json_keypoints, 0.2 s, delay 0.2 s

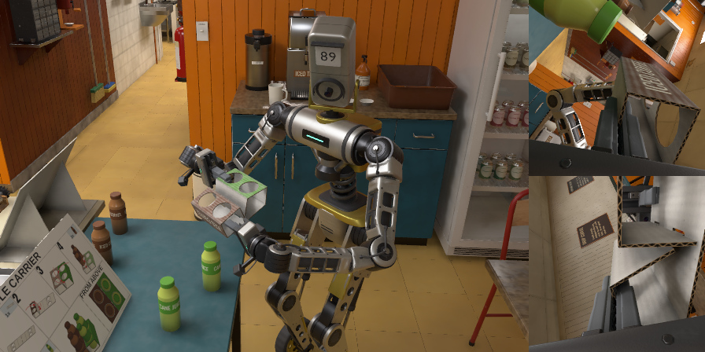R 419 -57 1091, 4 100 0, -22 1 -98, 3. L 478 37 1001, -3 -100 -1, 41 -2 91, 2. Base. Camera 1194 1021 1744, -58 -68 -44, -76 65 1
{"right": {"points": [415.1, -177.1, 1090.6, 422.0, -57.3, 1101.9, 417.0, -57.1, 1079.9]}, "left": {"points": [482.1, 157.1, 1001.2, 482.8, 37.0, 1010.8, 473.8, 37.4, 990.4]}, "base": [0.0, 0.0, 0.000]}

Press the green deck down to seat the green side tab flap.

{"right": {"points": [424.5, -176.9, 1080.1, 430.8, -57.1, 1090.4, 427.2, -56.9, 1070.8]}, "left": {"points": [484.9, 157.2, 1005.0, 482.7, 37.2, 1015.0, 477.5, 37.4, 995.7]}, "base": [-0.1, 0.0, 0.000]}
